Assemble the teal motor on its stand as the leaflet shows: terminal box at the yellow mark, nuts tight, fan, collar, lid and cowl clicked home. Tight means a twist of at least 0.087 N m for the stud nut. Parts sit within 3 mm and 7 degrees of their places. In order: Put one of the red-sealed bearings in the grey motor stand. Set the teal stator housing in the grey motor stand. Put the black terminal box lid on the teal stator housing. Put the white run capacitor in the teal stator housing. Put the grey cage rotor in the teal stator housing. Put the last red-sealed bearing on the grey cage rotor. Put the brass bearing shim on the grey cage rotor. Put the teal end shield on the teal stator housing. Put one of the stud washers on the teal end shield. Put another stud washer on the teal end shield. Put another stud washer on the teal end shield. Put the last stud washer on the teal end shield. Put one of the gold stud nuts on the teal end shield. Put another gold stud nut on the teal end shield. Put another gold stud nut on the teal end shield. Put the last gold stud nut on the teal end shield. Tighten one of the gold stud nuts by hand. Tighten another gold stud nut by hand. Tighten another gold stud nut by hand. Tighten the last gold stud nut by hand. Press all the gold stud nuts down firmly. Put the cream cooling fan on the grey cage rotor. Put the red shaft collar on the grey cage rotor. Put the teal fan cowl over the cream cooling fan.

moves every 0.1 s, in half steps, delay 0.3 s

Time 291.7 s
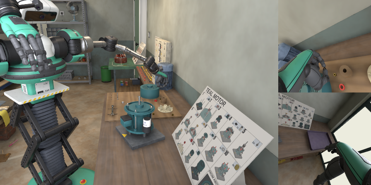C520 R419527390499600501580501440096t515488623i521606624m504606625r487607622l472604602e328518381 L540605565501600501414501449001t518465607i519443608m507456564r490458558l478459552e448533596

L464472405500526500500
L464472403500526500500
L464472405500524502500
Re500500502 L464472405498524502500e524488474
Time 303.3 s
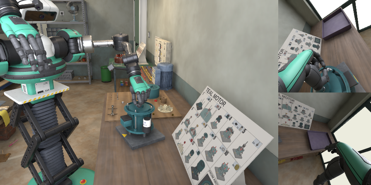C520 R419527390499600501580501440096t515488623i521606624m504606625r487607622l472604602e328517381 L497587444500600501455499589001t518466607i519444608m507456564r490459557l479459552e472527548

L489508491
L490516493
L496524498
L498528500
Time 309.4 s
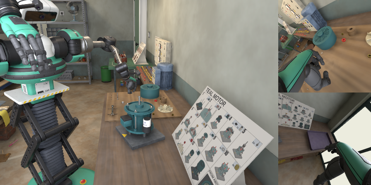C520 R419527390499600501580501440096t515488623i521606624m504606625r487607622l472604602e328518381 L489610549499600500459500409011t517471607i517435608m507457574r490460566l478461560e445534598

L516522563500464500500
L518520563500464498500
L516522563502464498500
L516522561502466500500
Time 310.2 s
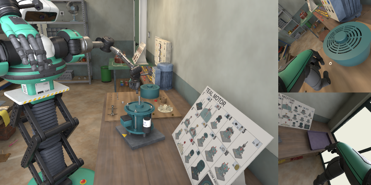C520 R419527390499600500580501440096t515488623i521606624m504606625r487607622l472604602e328518381 L496620577500600500512500401011t517471607i517435608m507457574r490460566l478461560e441535601

hold
L500498500
hold
hold
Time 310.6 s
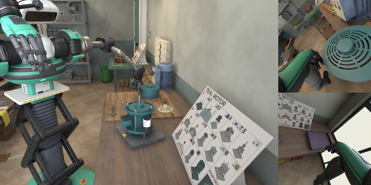C520 R419527390499600500580501440096t515488623i521606624m504606625r487607622l472604602e328518381 L497622583500600500523500403011t517471607i517435608m507457574r490460566l478461560e441535601

hold
L502512500502498500500
L502526500
L502534500
L500534500
L500526500
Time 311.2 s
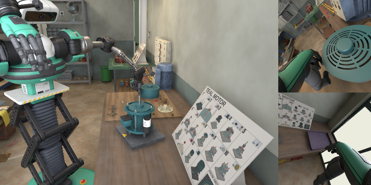C520 R419527390499600500580501440096t515488623i521606624m504606625r487607622l472604602e328518381 L498623583500600501524501403011t517471607i517435608m507457574r490460566l478461560e442535600

L500516502
L500506500
hold
hold
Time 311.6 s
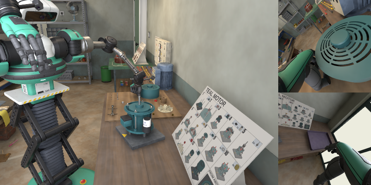C520 R419527390499600500580501440096t515488623i521606624m504606625r487607622l472604602e328518381 L498630583500600501524501403011t517471607i517435608m507457574r490460566l478461560e446535598

L500486500
L500468500
L500460500
L500462500
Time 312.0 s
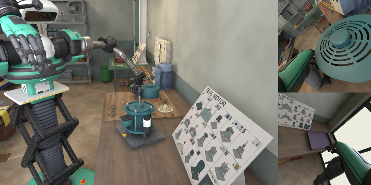C520 R419527390499600501580501440096t515488623i521606624m504606625r487607622l472604602e328518381 L498630583500600501524501403011t518471607i517435608m507457574r490460566l478461560e446535597

L498476500
hold
hold
hold
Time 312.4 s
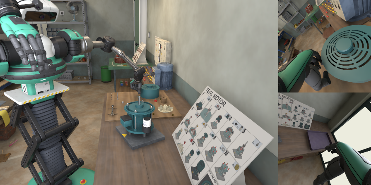C520 R419527390499600501580501440096t515488623i521606624m504606625r487607622l472604602e328518381 L498622583500600501524501403011t518471607i517435608m507457574r490460566l478461560e443535600

L496500498
L494498496
L496498498498500500500
L498500500
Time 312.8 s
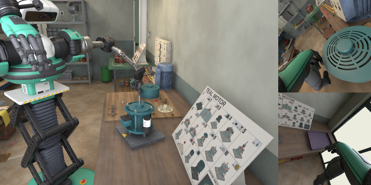C520 R419527390499600500580501440096t515488623i521606624m504606625r487607622l472604602e328518381 L498622583500600501524501403011t518471607i517435608m507457574r490460566l478461560e442535600

hold
hold
L502512502
L506524502
L504532500
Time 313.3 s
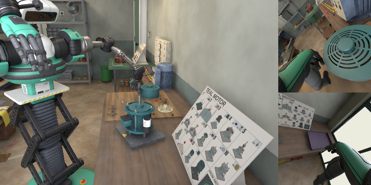C520 R419527390499600500580501440096t515488623i521606624m504606625r487607622l472604602e328518381 L497622583500600500524500403011t518471607i517435608m507457574r490460566l478461560e442535601

L502532500
L500526502
L500516502
L500506500
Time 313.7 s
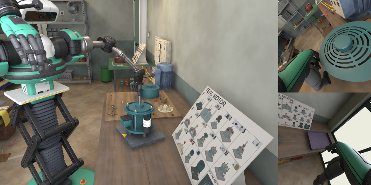C520 R419527390499600500580501440096t515488623i521606624m504606625r487607622l472604602e328518381 L498626583500600500524500403011t518471607i517435608m507457574r490460566l478461560e444535599

hold
hold
hold
L500486498
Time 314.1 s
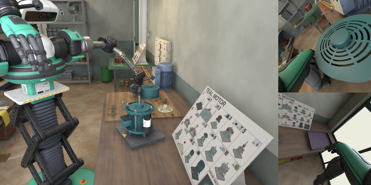C520 R419527390499600500580501440096t515488623i521606624m504606625r487607622l472604602e328518381 L498630583500600500524500403011t518471607i518435607m507457574r490460566l478461560e446535598

L500468498
L500458500
L500462500
L500478500502500500500
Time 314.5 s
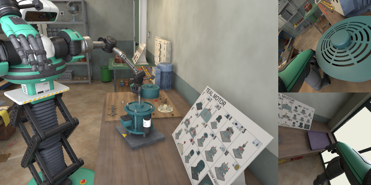C520 R419527390499600501580501440096t515488623i521606624m504606625r487607622l472604602e328518381 L498628583500600500524500403011t518471607i517435608m507457574r490460566l478461560e445535598

L500492500
hold
hold
L496500498
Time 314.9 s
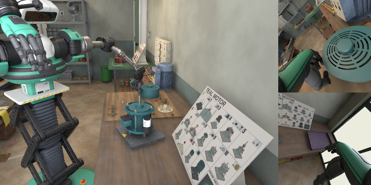C520 R419527390499600500580501440096t515488623i521606624m504606625r487607622l472604602e328518381 L498622583500600500524500403011t518471607i517435608m507457574r490460566l478461560e442535600

L494500498
L496500498
L498500500498500500500
hold
